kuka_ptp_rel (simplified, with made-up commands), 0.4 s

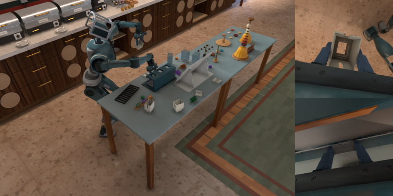R joints 98 13 -113 81 -93 78 117, 530 -74 29, 18 -21 -96, -74 -67 1, 49. L joints 112 71 -96 111 102 -101 -4, 397 337 183, 0 -1 -100, -71 -71 0, 55. Torso joints 292. Base. Camera 415 -1933 1362, 2 75 -66, 100 -4 -2

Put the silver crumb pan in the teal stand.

R: PTP_REL {A1 -0.15, A2 -0.01, A3 0.03, A4 -0.21, A5 0.11, A6 -0.05, A7 -0.15}
R: GRIP(65.4)
L: GRIP(51.0)
